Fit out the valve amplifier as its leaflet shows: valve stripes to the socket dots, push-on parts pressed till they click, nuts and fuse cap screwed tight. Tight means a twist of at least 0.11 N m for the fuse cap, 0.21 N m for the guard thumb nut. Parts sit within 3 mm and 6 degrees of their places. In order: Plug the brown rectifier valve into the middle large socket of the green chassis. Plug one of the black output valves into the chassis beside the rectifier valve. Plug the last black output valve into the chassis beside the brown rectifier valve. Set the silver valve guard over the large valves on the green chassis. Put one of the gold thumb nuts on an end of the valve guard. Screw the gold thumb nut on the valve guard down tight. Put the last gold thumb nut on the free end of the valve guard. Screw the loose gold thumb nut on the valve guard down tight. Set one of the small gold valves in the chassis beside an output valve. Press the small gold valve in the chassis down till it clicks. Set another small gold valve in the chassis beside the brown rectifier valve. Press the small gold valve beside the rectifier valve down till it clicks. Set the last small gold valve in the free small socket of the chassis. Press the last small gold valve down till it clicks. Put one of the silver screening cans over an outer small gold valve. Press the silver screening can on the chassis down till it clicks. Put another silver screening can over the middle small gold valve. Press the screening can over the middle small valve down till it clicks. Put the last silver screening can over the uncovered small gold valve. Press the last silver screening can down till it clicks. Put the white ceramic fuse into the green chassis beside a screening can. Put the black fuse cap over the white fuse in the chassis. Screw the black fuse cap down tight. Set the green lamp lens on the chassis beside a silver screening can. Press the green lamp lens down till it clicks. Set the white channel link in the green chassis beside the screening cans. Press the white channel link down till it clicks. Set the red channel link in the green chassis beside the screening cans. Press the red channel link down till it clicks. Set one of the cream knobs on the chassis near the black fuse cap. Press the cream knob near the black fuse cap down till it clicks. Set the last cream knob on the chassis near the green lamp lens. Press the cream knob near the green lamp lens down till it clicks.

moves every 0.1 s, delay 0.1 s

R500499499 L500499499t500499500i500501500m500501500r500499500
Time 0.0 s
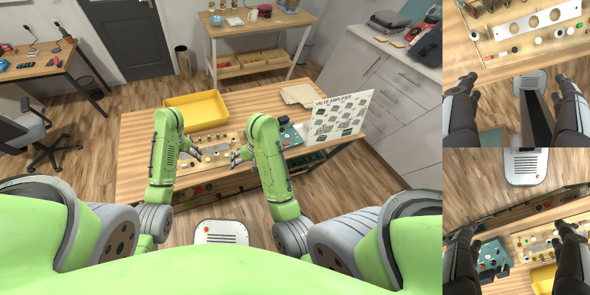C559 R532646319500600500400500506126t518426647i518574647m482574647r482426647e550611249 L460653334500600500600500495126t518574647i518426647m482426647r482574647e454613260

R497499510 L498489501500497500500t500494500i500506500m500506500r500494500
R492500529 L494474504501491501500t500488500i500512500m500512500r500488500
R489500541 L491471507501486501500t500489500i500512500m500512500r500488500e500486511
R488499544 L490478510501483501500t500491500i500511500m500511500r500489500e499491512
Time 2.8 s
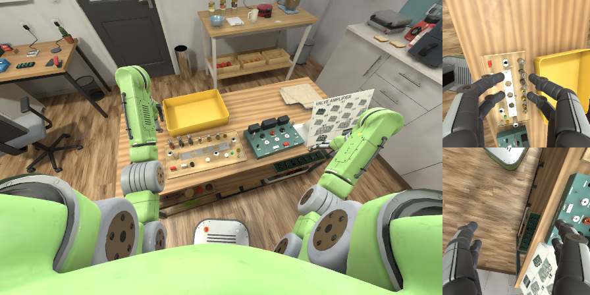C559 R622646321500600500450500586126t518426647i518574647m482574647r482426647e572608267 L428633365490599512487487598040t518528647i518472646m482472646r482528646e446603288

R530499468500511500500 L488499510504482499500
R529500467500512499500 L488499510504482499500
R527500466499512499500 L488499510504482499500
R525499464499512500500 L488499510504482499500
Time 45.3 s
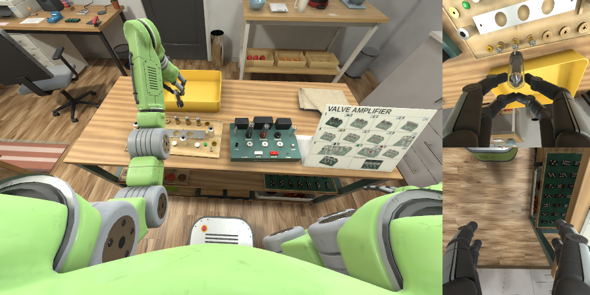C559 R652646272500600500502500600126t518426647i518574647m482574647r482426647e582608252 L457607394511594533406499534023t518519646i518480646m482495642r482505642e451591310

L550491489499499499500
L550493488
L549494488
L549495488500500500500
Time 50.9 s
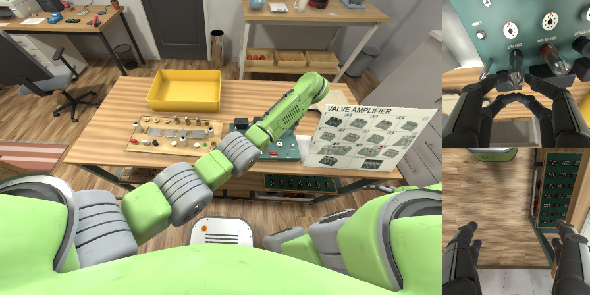C559 R651646272500600500502500600126t518426647i518574647m482574647r482426647e580608252 L576632367508595531403500524023t518519646i518480646m482495642r482505642e512587299

L499499500t500501500i500501500m500501500r500499500
Li500499500m500499500r500501500
Lt500501500i500499500m500499500r500501500
L498500500t500501500i500499500m500499500r500501500
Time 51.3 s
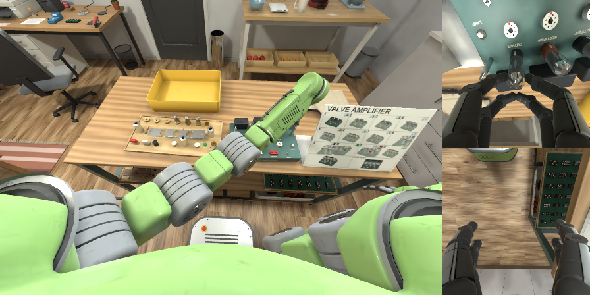C559 R651646273500600500502500600126t518426647i518574647m482574647r482426647e581608253 L576632368508595532403500524027t518521646i518478647m482494643r482507643e513587300

Lt500502500i500498500m500498500r500502500
L498498498t500509500i500492500m500485502r500515502
L498494498t500514500i500485499m500477503r500523503
L499488498t500515500i500485499m500475503r500525503
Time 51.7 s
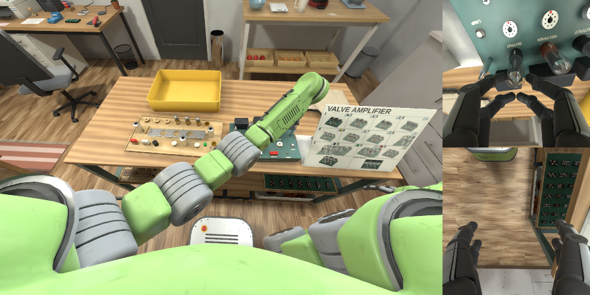C559 R651646272500600500502500600126t518426647i518574647m482574647r482426647e581608252 L576632368508595532403500524033t518524646i518475647m482490643r482510643e512587299

L499483498t500509500i500492500m500482502r500518502
L499480499t500503500m500490501r500510501
L495478499500501500500m500495500r500505500
L479481500499505502500
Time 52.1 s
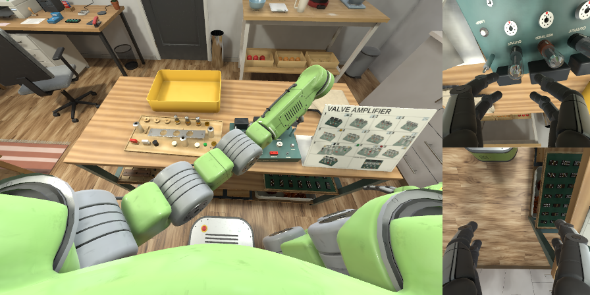C559 R651646272500600500502500600126t518426647i518574647m482574647r482426647e581608252 L576625367508595532403500524059t518537646i518462647m482466647r482535647e513584300

L460488501498510504500
L448492501498514505500m500499500r500501500
L444495501497515505500
L444497502497515505500
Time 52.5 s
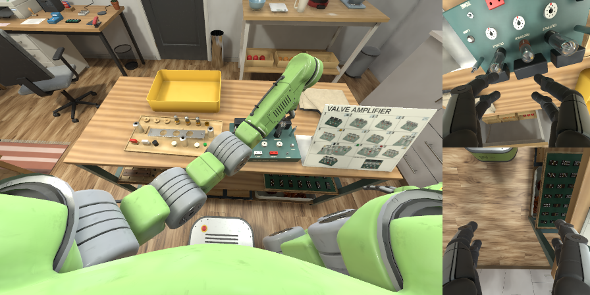C559 R651646273500600500502500600126t518426647i518574647m482574647r482426647e581608252 L562619368508595529407497537058t518537646i518463647m482463646r482537646e505590301

L444498502497515506500
L444498502497515506500
L444498501496515505500
L444499501496515505500
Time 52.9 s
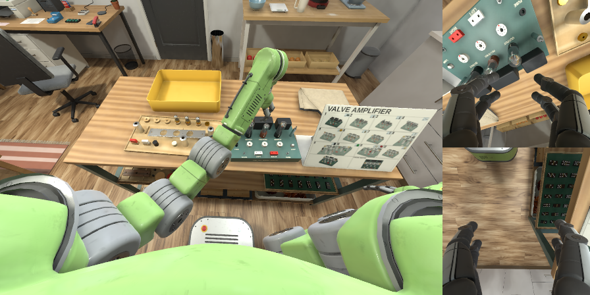C559 R652646272500600500502500600126t518426647i518574647m482574647r482426647e581608252 L539618370508597524418492557058t518537646i518463647m482463646r482537646e492595301

L443499502497516505500
L444499502497516504500
L444500502496515504500
L444501502496515504500
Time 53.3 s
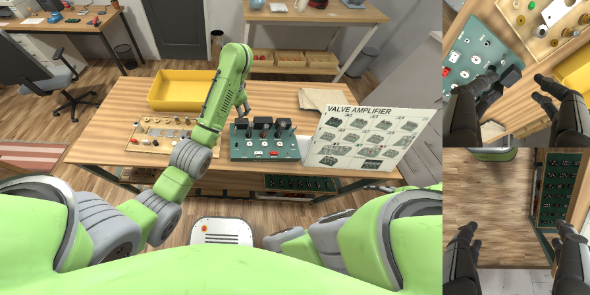C559 R652646272500600500502500600126t518426647i518574647m482574647r482426647e581608252 L515618371508598519434491575058t518537646i518463647m482463646r482537646e479594300

L444501502497516504500
L443502501497516503500
L444504501497516503500
L445507502497515503500
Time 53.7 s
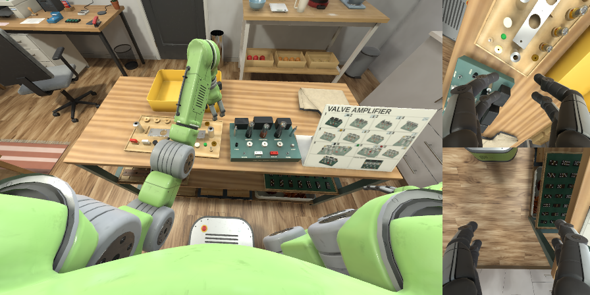C559 R652646272500600500502500600126t518426647i518574647m482574647r482426647e581608252 L491618372507599513454492588058t518537646i518463647m482463646r482537646e467591298

L445509502497515502500
L446512501497515502500
L447515501497515502500
L448518501498515502500
